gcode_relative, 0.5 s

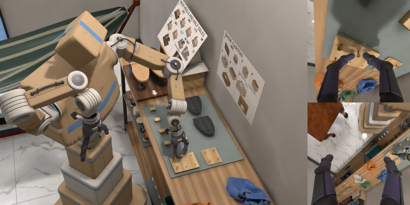R 279 -240 500, 0 0 -100, 0 100 0, 126, tips 0 -74 146, 0 74 147. L 456 204 46, 31 -6 -95, 19 98 0, 19, tips 0 18 146, 0 -18 147. Base. Camera 897 -883 1619, -35 61 -72, 86 51 1

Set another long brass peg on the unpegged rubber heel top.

T2 G91 G1 X0.1 Y-0.5 Z-0.6 A0.0 B0.0 C0.0 S0.0
T2 M100 (thumb) 0.0 -9.6 0.0
T2 M100 (index) 0.0 9.1 0.1
